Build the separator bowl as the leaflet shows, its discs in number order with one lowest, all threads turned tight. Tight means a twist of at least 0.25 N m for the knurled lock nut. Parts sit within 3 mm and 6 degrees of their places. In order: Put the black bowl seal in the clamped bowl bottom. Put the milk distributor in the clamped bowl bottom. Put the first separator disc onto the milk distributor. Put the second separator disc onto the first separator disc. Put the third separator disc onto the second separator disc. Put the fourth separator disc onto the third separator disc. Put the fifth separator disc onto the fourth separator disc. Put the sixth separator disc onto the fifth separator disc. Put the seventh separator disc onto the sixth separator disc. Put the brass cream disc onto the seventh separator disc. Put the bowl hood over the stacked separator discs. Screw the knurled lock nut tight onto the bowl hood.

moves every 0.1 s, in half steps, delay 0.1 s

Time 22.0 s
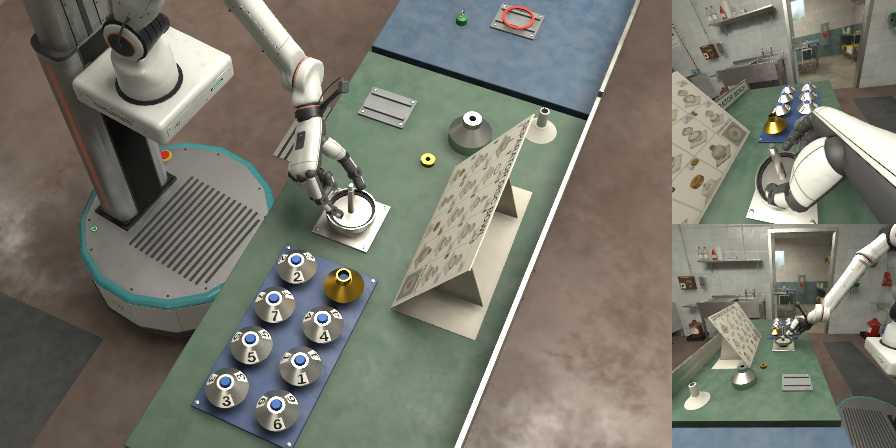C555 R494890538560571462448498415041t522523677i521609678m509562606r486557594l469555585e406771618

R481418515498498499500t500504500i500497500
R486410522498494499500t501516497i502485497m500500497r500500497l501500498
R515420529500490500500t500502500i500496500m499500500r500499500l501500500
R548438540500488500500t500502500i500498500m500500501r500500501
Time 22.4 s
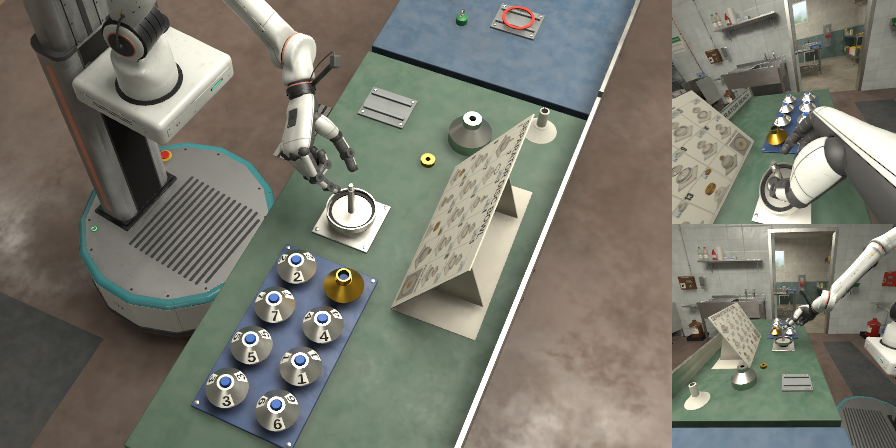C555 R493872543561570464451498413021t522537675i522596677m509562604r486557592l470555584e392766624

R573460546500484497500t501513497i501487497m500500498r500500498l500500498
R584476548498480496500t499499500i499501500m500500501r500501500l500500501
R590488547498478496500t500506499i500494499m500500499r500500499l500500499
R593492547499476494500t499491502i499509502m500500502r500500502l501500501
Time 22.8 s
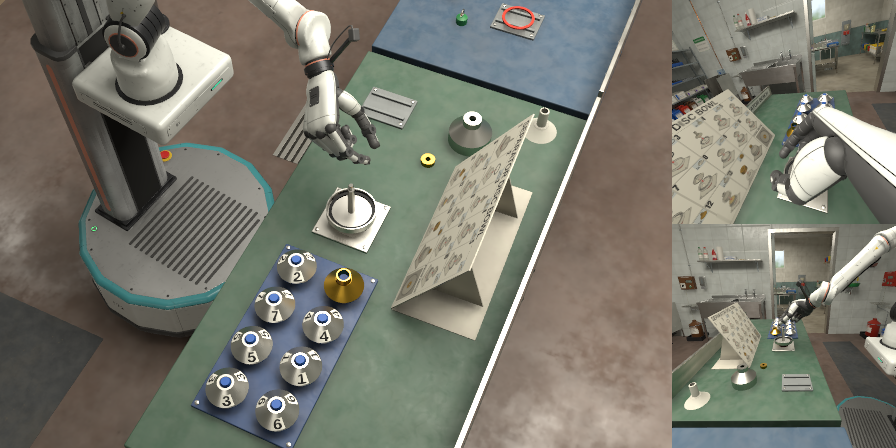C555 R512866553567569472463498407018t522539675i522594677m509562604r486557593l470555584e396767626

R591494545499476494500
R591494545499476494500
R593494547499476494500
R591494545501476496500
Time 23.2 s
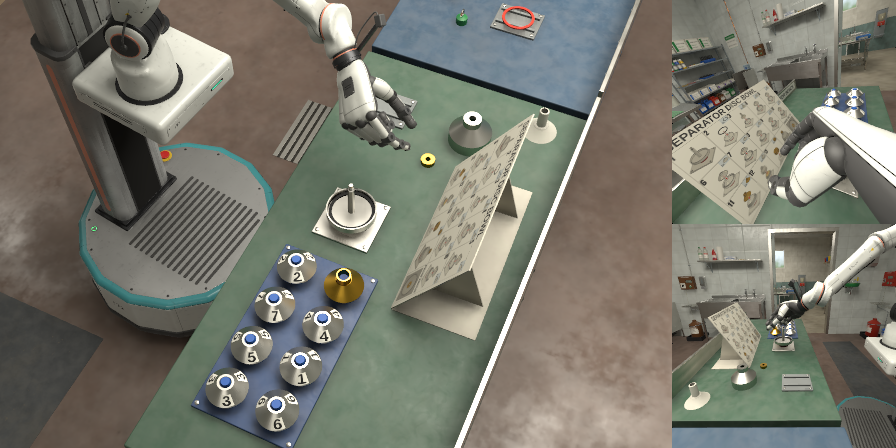C555 R533865564572567483479498402025t521534676i522599678m509562605r486557594l470555584e405770625

R591494545501476496500
R591494545501476493500
R591496545501476493500
R591498545502476494500
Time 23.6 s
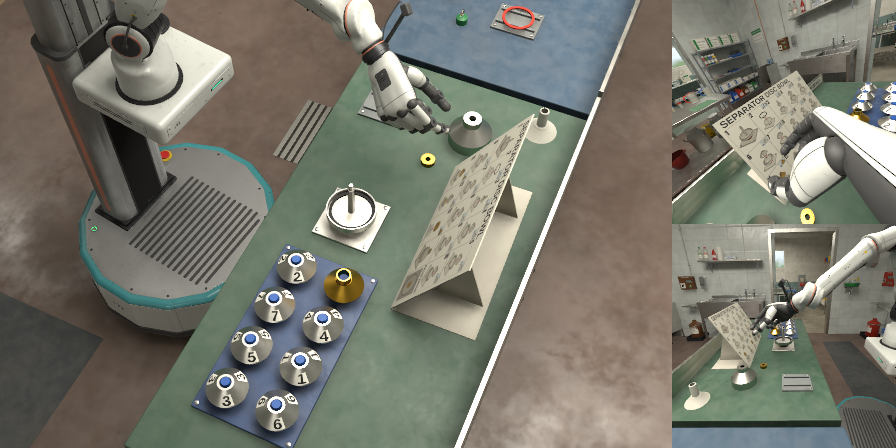C555 R554864575576565497496499400026t521534677i522599678m509562605r486557594l470555584e414775625

R591500543502478494500
R591506543499478494500
R591514543499476494500
R590520544502476494500
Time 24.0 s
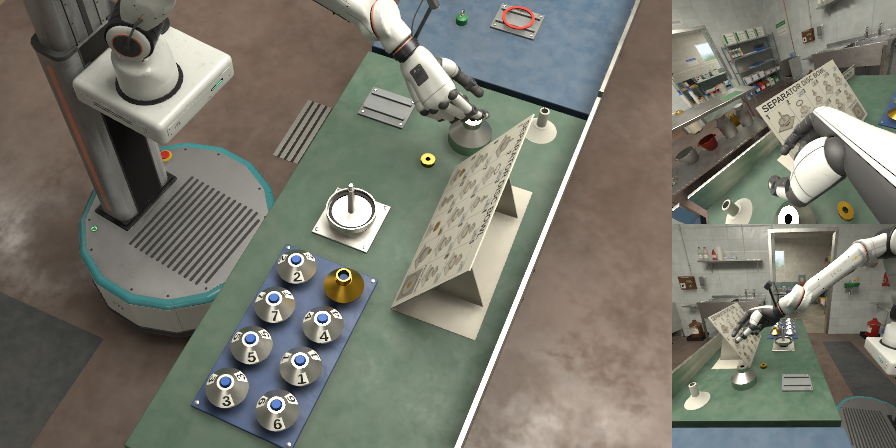C555 R575866586577563510513499401026t521534677i522599678m509562605r486557594l470555584e426783624

R588530543502478494500
R585540541501482496500
R574554535501486496500
R565562530501490496500
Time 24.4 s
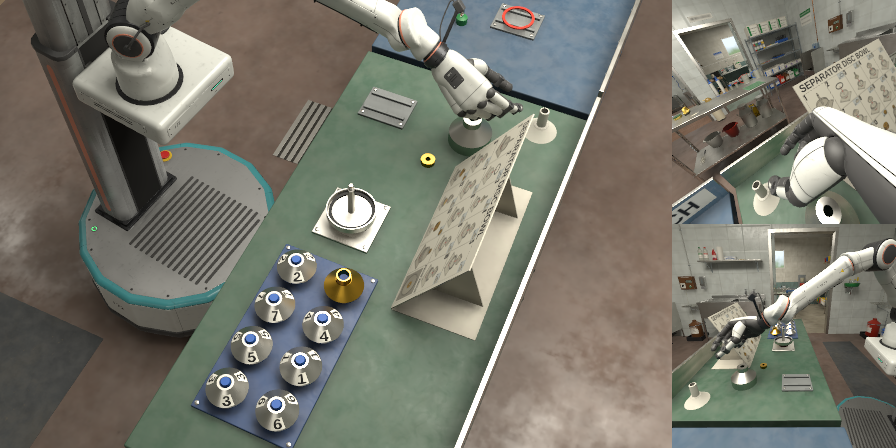C555 R593876596576562521527500404026t521534677i522599678m509562605r486557594l470555584e439796624

R547558521
R527544514
R509524505
R500508500501500498500
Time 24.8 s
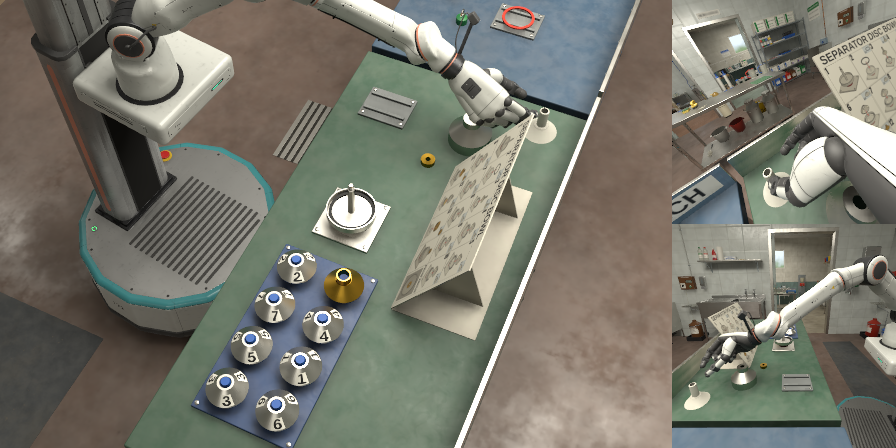C555 R601886599576561523529500404026t521534677i522599678m509562605r486557594l470555584e446806624

hold
hold
hold
hold
R518510506
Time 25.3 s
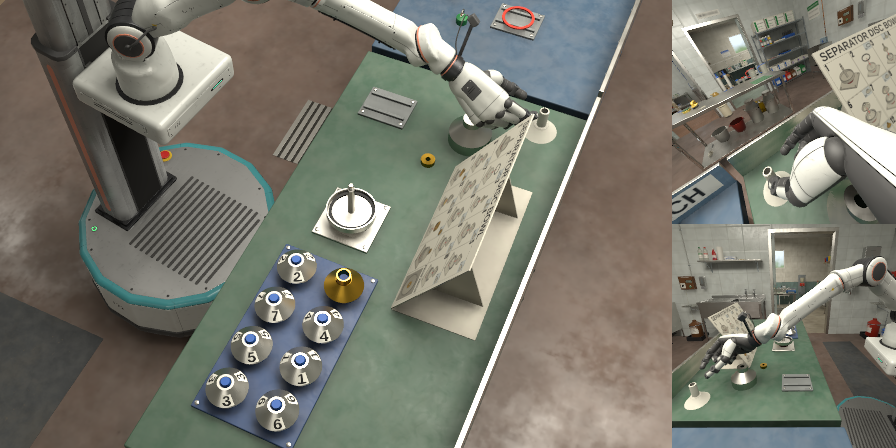C555 R601886599576560523529500404026t521534677i522599678m509562605r486557594l470555584e446806624

R539526512498500499500
R547542514
R543542510
R526536505
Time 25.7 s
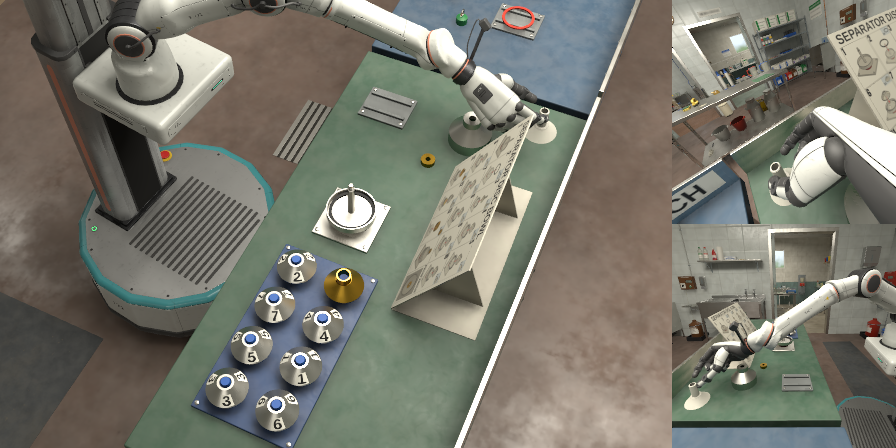C555 R610894602576561523530500404026t521534677i522599678m509562605r486557594l470555584e453820625

R509528502
R500512500
hold
R497496500500500500500
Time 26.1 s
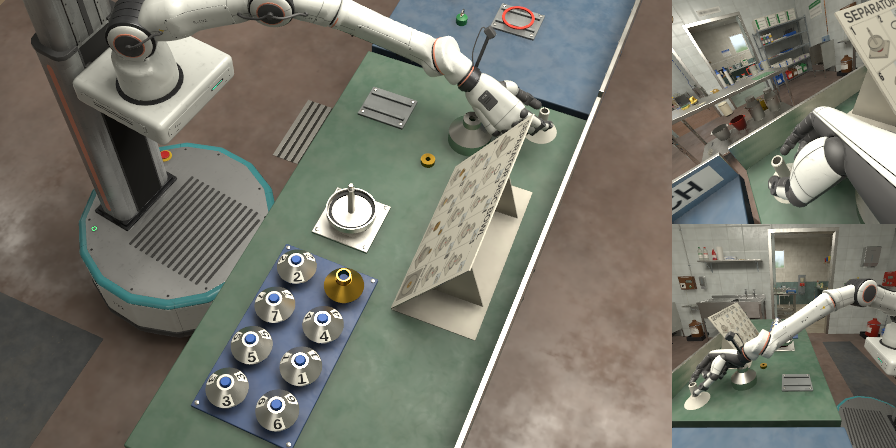C555 R612898602576560523529500404026t521534677i522599678m509562605r486557594l470555584e454824625

R497498500
hold
Rt500504500i499499500
Rt500506500i499496500
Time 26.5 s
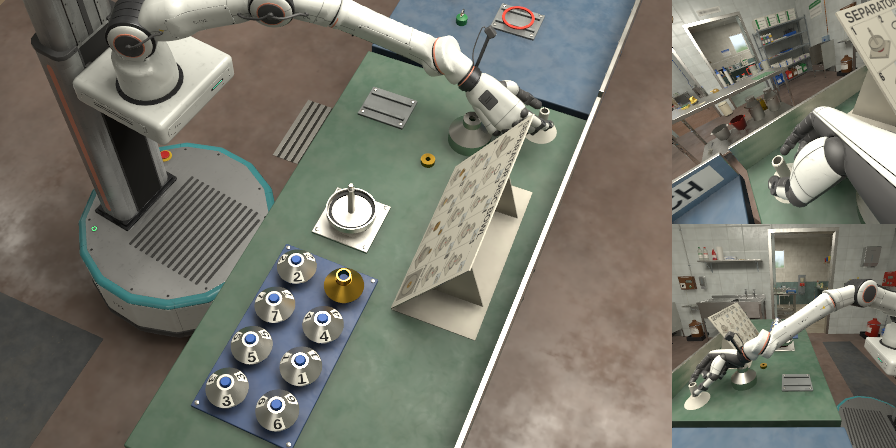C555 R612898602576561523529500404025t521534677i522599678m509562605r486557594l470555584e454824626

hold
Rt500504500i500496500
Rt500504500i500495500
hold
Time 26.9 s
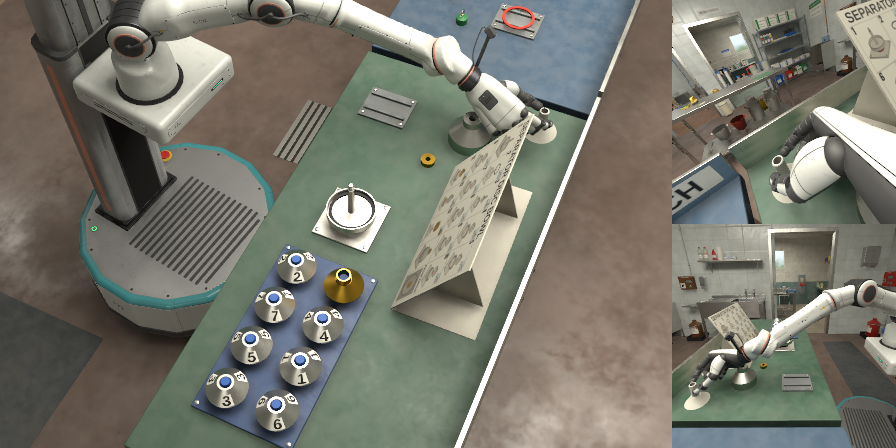C555 R612898602576561523529500404016t521541677i521595678m509561605r486557594l470555584e454824626

Rt500504500i500495500
Rt500504500i500495500
Ri500495500
Rt500504500i501495500
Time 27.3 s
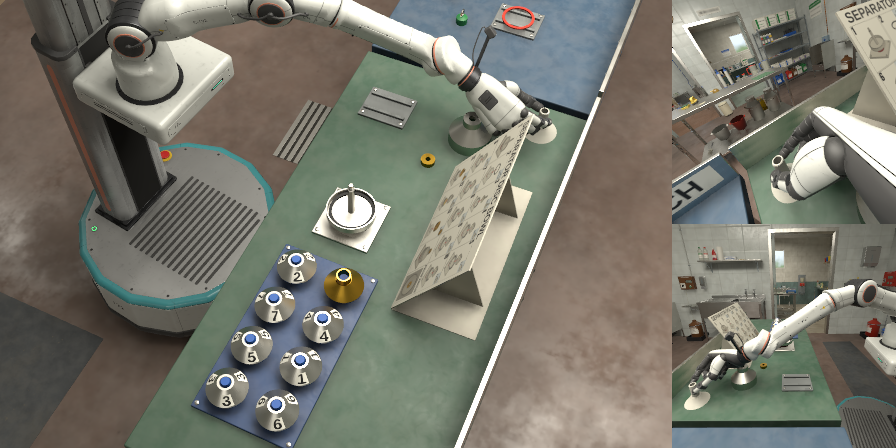C555 R612898602576561523529500404009t522545677i522589678m509561605r486557594l470555584e454824626

Rt500504500i501494500
Rt500503499i500496499
Rt501509497i501490497m500500497r500501497l500501497
Rt501516495i502485495m500500495r500500496l501500496
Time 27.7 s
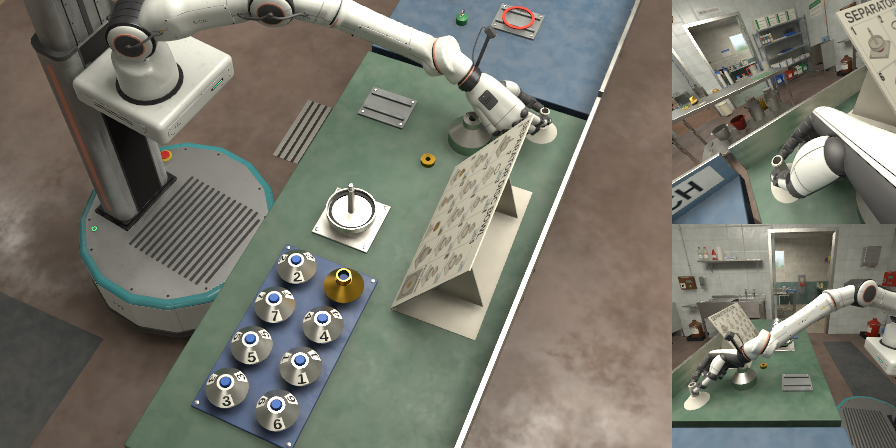C555 R612898602576561523529500404007t522546677i522587678m509562605r486557593l470556584e454824626

Rt501517495i502484495r500500496l501501496
Rt502518495i503483495m500500495r500500496l501501496
Rm500500496r500500496
Rm500500496r500501496l500501497
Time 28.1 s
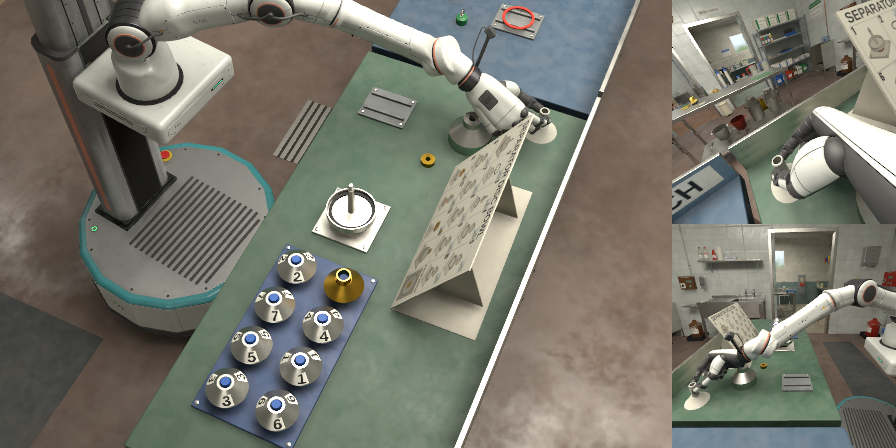C555 R612898602576561523529500404006t521547676i523586678m509562598r486557587l470557578e454824626

Ri502483494m500500496r500501496l500501497
Rm500500496r500501496l500501497
Rt502517495m500500496r500501496l500501497
Rm500500496r499501497l500501497
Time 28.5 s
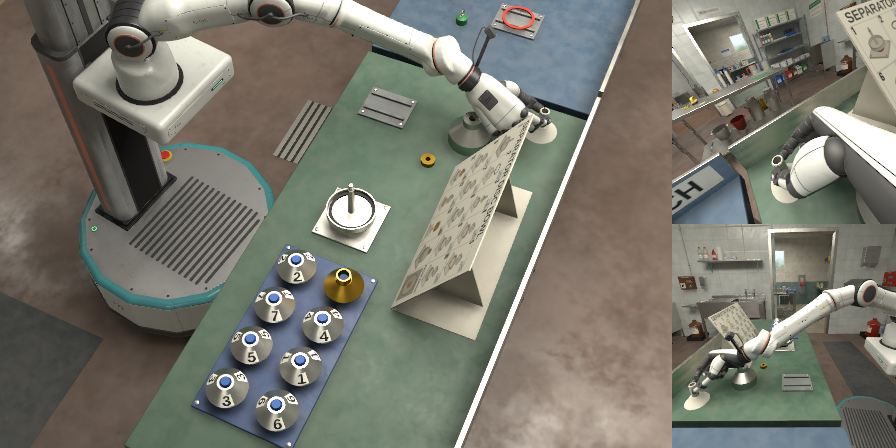C555 R612898602576561523529500404006t521547676i522586678m509562593r486558582l470558575e454824626

R496496499
Rm500501497r499502498
hold
R496498499
hold
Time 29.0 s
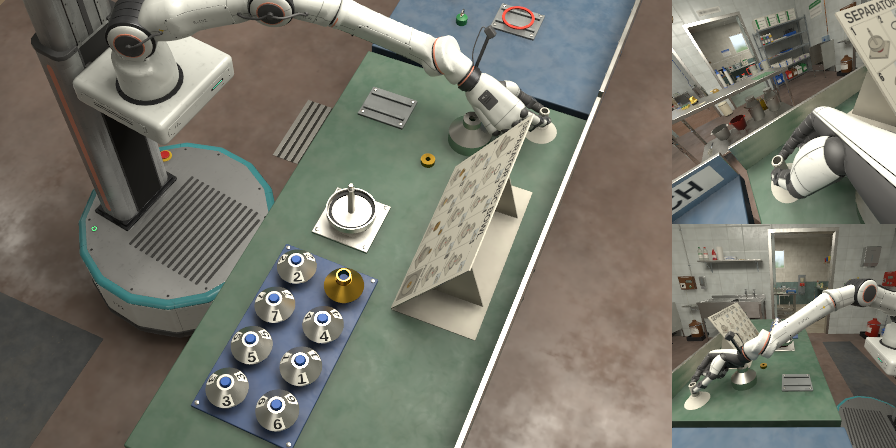C555 R612898602576561523529500404006t521547676i522586678m509563589r485560580l469559573e454824625

R496480499
R496452499
R491420495
R482400494500504500500
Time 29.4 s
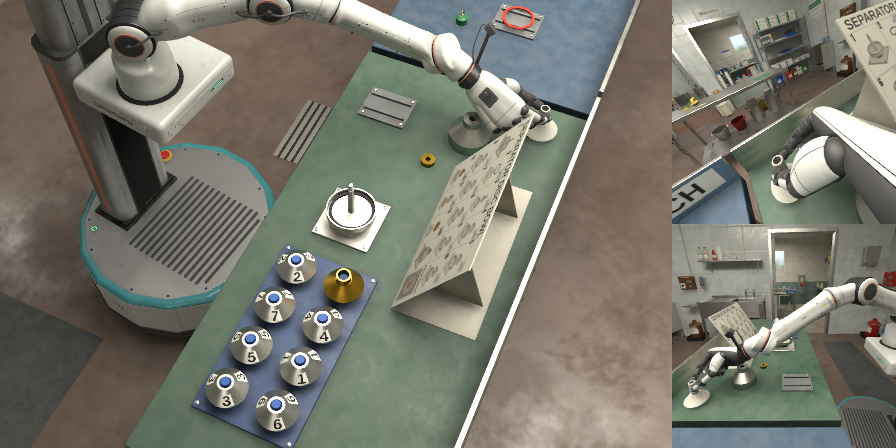C555 R612892602576560523529500404006t522547676i522586678m509563589r485560580l469559572e452819625

R468396485500508500500
R455400480499512502500
R439414471499516502500
R426428465500518500500
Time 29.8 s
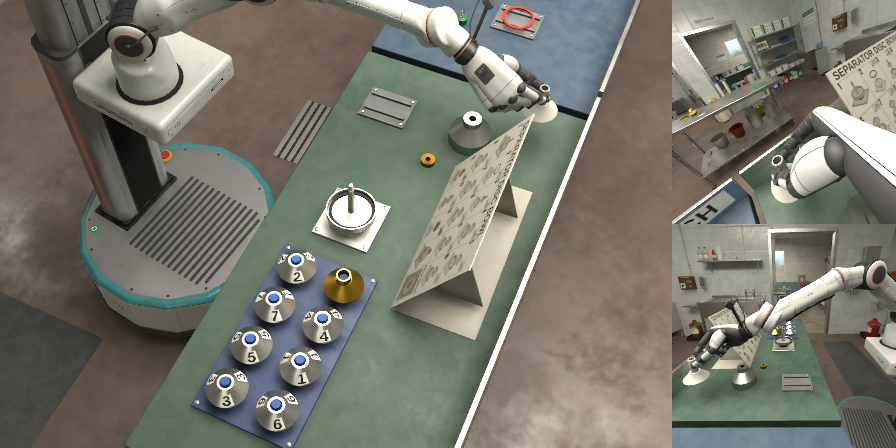C555 R605870598578560517522499402006t522547676i522586678m509563589r485560580l469559572e444802626

R413446458502520501500
R407464453502522501500
R404478451500524503500
R404490451500524503500
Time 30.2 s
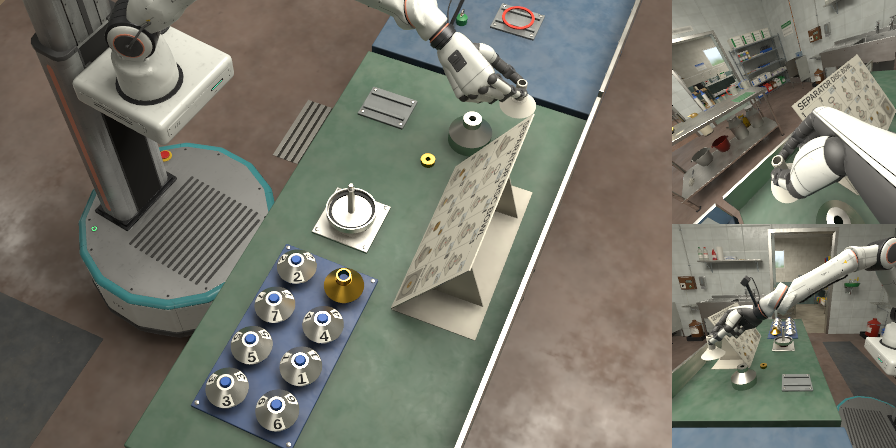C555 R586860588580560505507500400006t522547676i522586678m509563589r485560580l469559572e431787627

R402496450500522503500
R401500448499522502500
R401500448499524502500
R401502448502524501500
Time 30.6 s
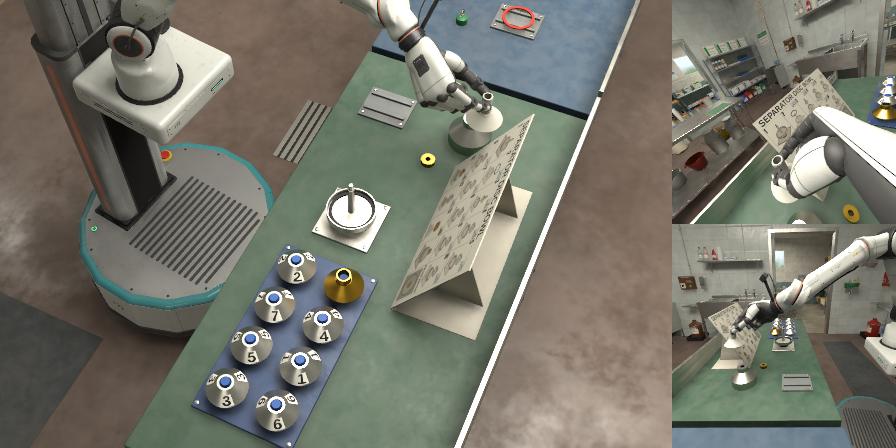C555 R565859577580560492490499400006t522547676i522586678m509563589r485560580l469559572e420778626

R399502447502524501500
R401502448500524503500
R402500450500524503500
R402500447499524502500
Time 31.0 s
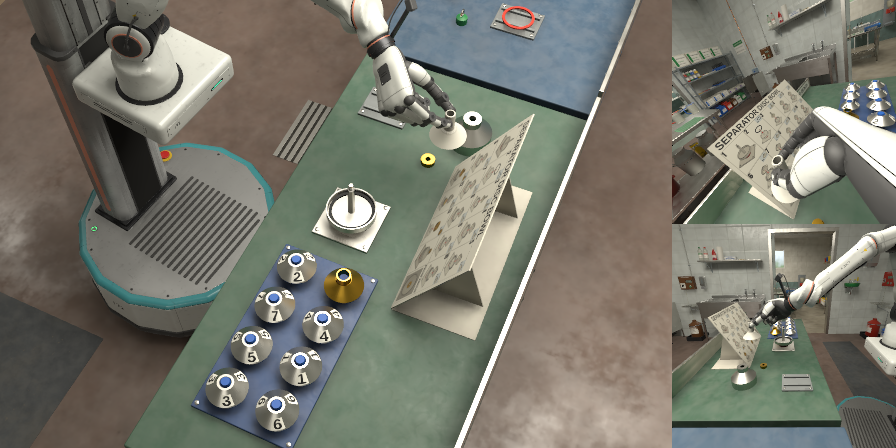C555 R544859566577560479473500404006t522547676i522586678m509563589r485560580l469559572e410772626

R402502447499524502500
R402502450502524501500
R401500448502524501500
R402500447499520502500
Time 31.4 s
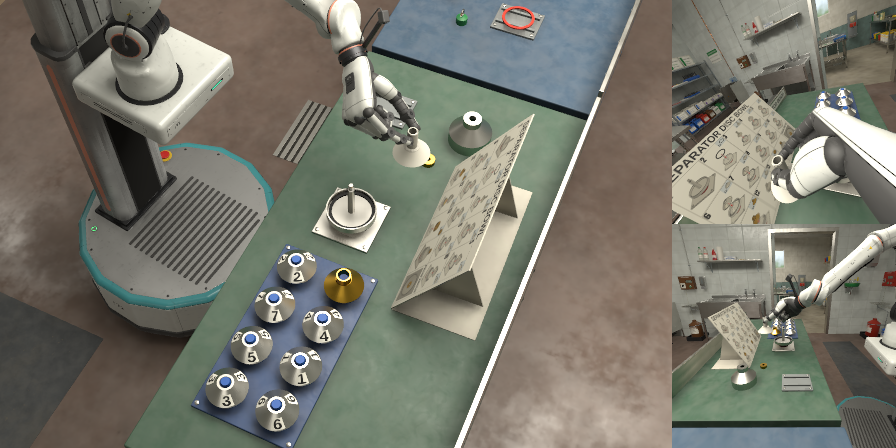C555 R523859554572560466457500409006t522547676i522586678m509563589r485560580l469559572e401768625

R402500447499516502500
R402500447499514502500
R413504453500510500500
R431510462
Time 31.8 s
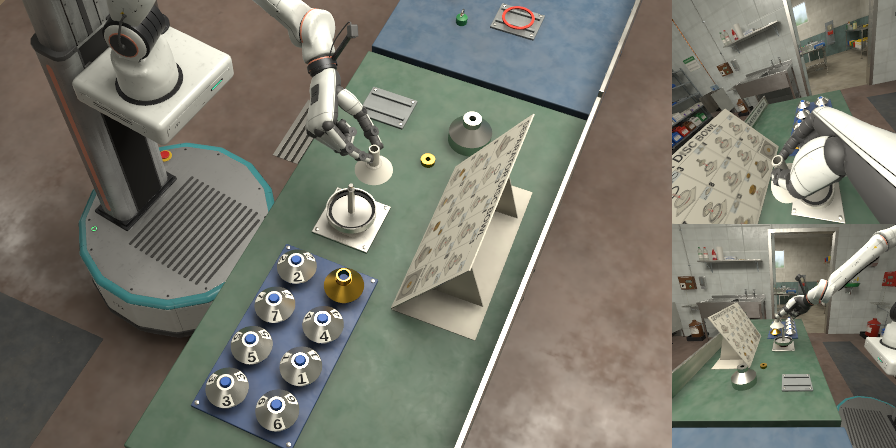C555 R502859542568560459448500414006t522547676i522586678m509563589r485560580l469559572e391765625

R456510476
R479504491
hold
hold
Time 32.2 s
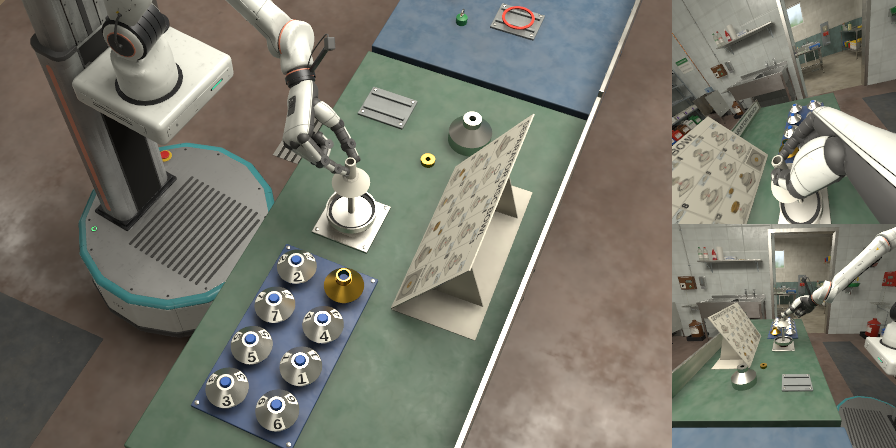C555 R495860538568560458448500415006t522547676i522586678m509563589r485560580l469559572e388765625

R500500500500502503500
hold
hold
hold
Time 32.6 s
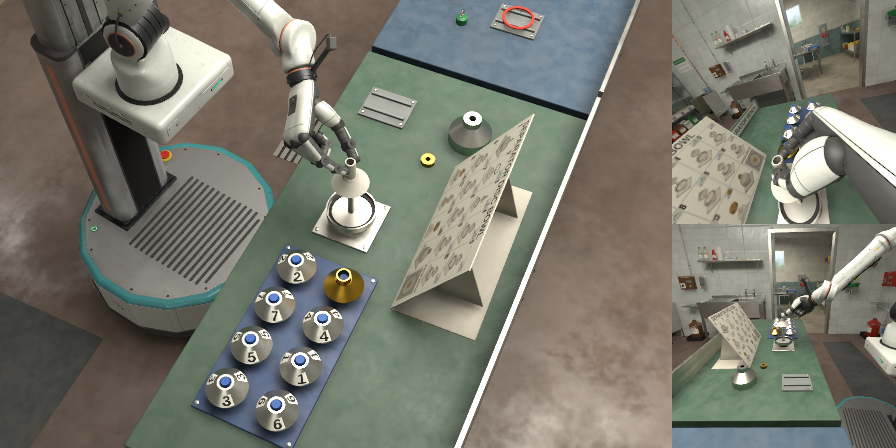C555 R495861538567561458447499415006t522547676i522586678m509563589r485560580l469559572e389765625

hold
hold
R498498499
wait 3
R499516502498500499500
R499534502497500498500
R499542502
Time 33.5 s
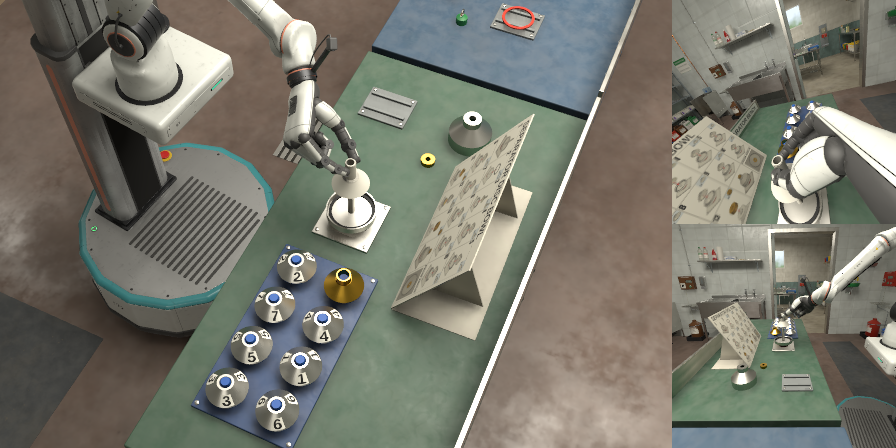C555 R495863538567561457447499415006t522547676i522586678m509563589r485560580l469559572e391765624

R497544500
R497552500
R497564500
R497568500
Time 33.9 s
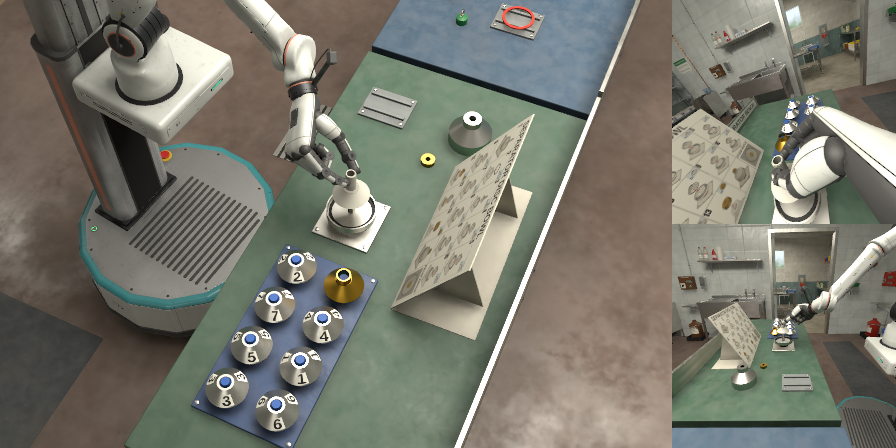C555 R495874538568560457447499415006t522547676i522586678m509563589r485560580l469559572e399768621

R497562500
R497546500
R497530500
R497514500
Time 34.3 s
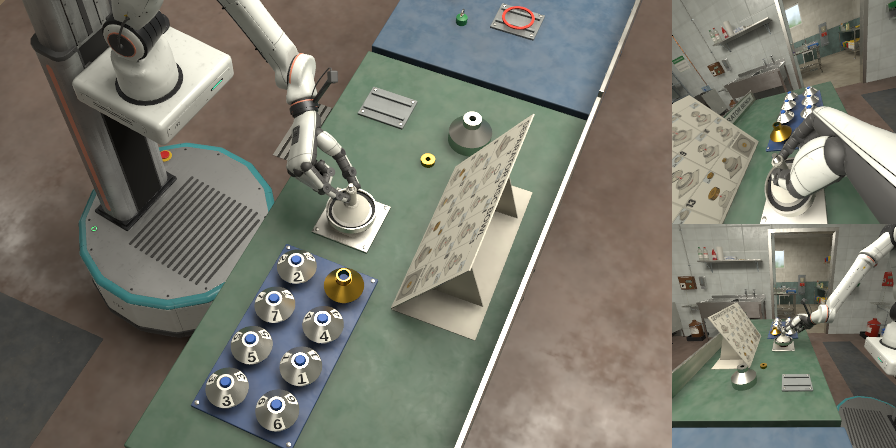C555 R495886538568559457447499415006t522547676i522586678m509563589r485560580l469559572e407772618

hold
hold
Rt501509498i501492498
R498498499t499500500i500500501
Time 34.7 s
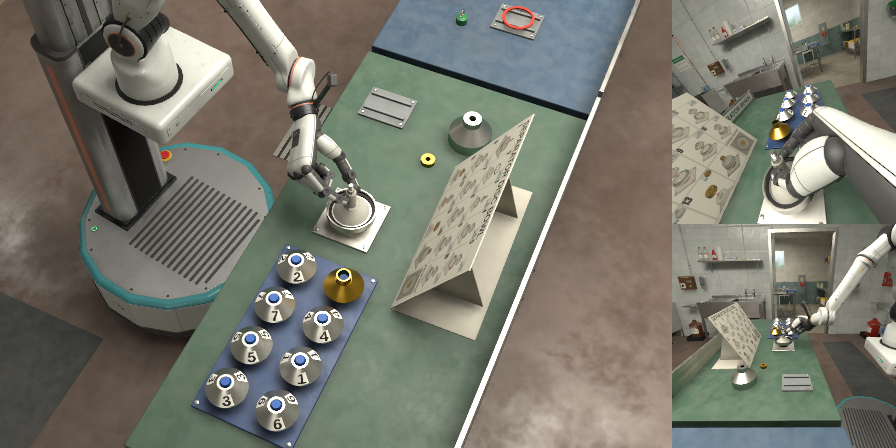C555 R495887538568559457447499415007t522547677i522586678m509563589r485560580l469559572e407772618

R498496499t500499500i500501500
R496492502t500499500i500501500
R484478511t500498500i500502499
R469460517t500498499
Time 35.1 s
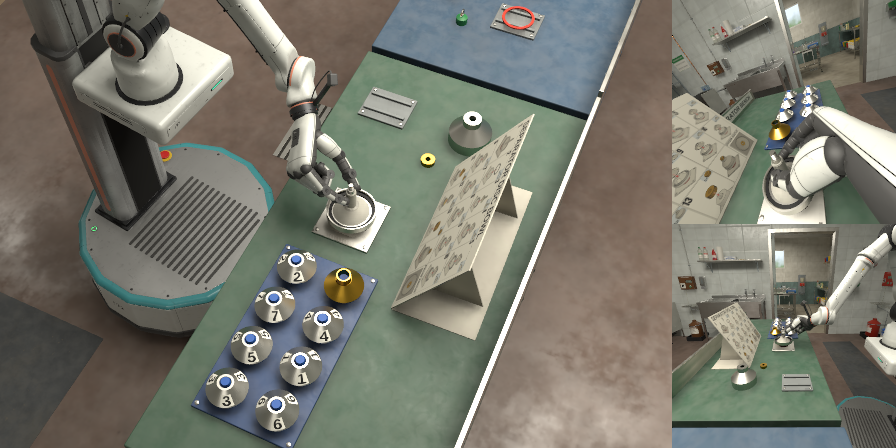C555 R494885539568560457447499415010t522545677i522588678m509563589r485560580l469559572e405771619

R457444507502502501500t500492500i499508500m500501504r500499502l501498503
R451440488502506501500t500487500i499513500m500499506r500497509l501496505
R457448454503512502500t500483500i500517500m500499511l501498507
R463462423504520505500t500482500i500517500m500499509r500499504l500499504
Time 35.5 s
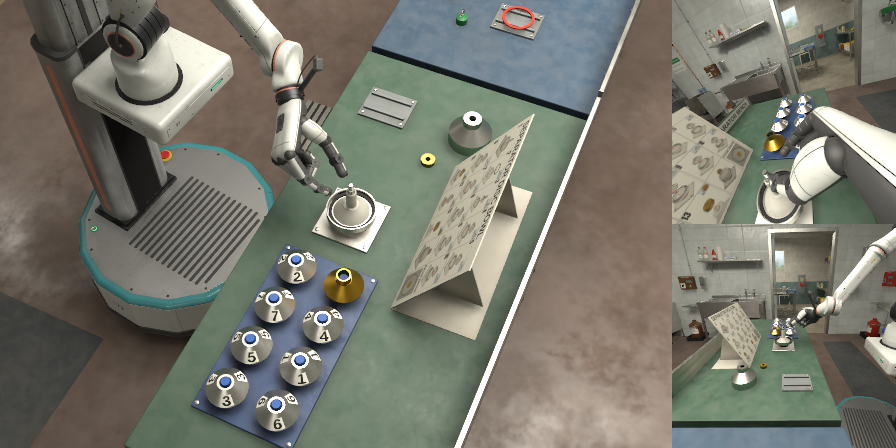C555 R484874536565561454443499418029t521532677i521602678m509562596r486557587l469556578e392766623

R472476405504524505500t500482500i500517500m499500508r500500503l501500502
R479486400504528505500t500483500i500517500m499500505r500500503l501500502
R481490397505530506500t500486500i500514500l501500502
R483490398505530506500t500491500r500500503l500500502
